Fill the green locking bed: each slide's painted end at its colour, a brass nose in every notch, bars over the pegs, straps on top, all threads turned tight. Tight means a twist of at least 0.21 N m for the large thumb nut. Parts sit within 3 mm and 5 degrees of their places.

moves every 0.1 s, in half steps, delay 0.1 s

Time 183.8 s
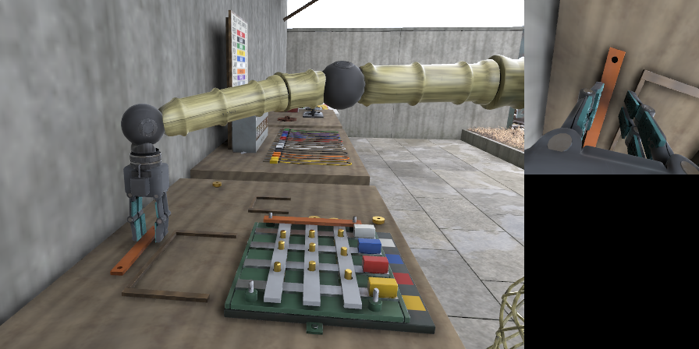C515 R439578445499600500600501491038e549503492

R500510498
R500520500
R500528500
R500530502
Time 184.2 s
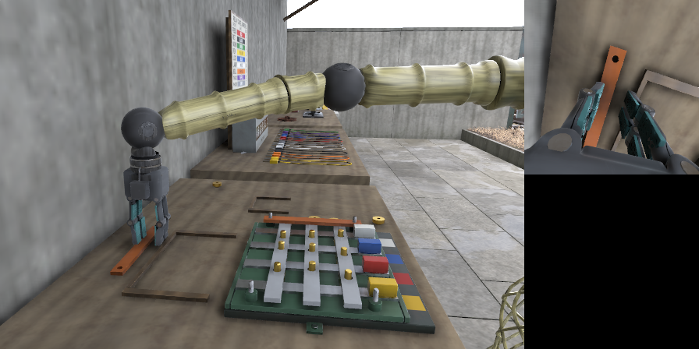C515 R439580445498600500600502491038e549504492

R502536502
R502542502
R502544502500500494500
R504544502
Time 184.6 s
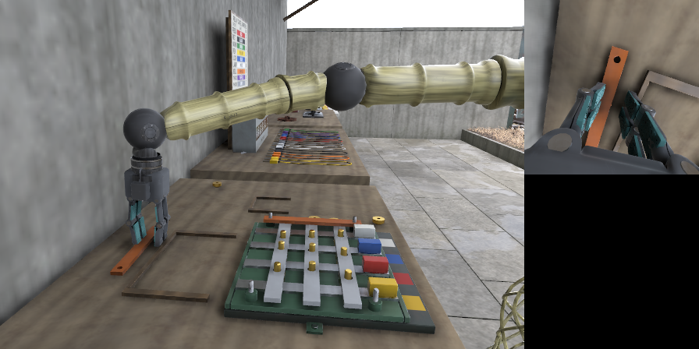C515 R438581445496600501599504491039e549504492

R506544500499500492507
hold
hold
hold
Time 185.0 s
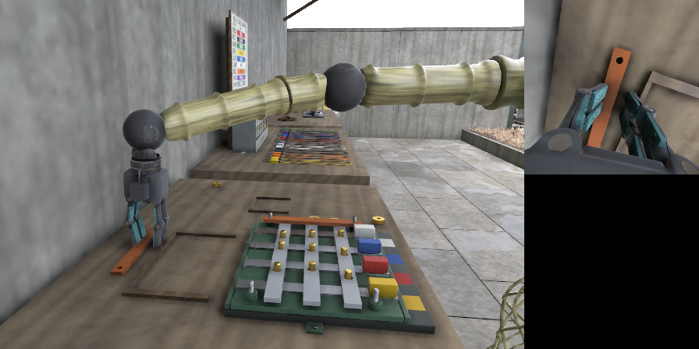C515 R438581445495600501599505491040e549504492

hold
hold
R512514501
R510490501
R500474502
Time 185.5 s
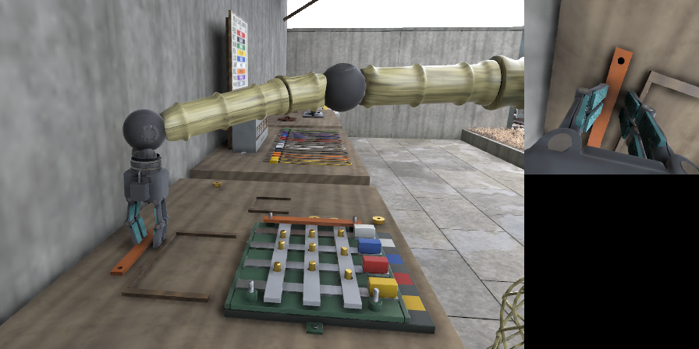C515 R438581445496600500600504491037e549504493

R492464499
R488470499502500500510
R486484501
R490496501
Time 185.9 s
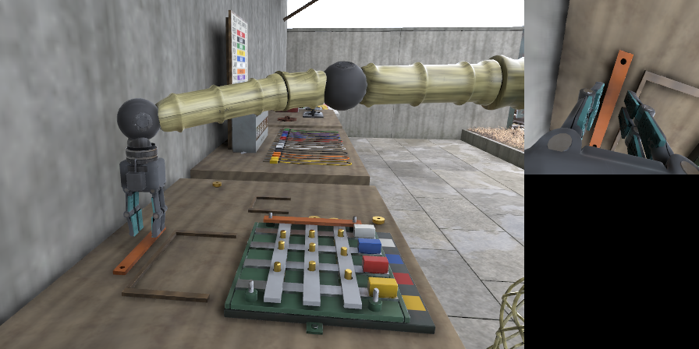C515 R437575445499600500600501491039e549503487

R496498502500500502490
hold
hold
hold
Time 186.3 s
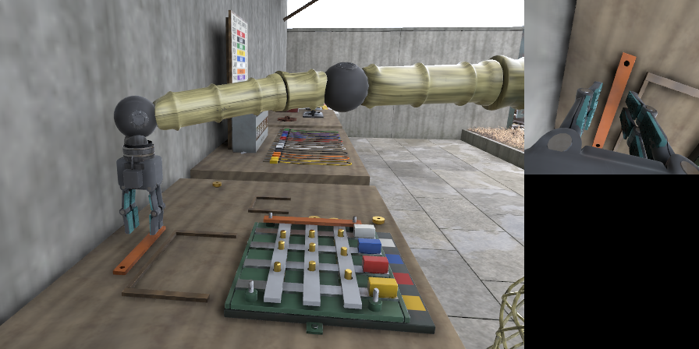C515 R436574446499600501600501491039e549503485

hold
hold
hold
R504500500500502498500
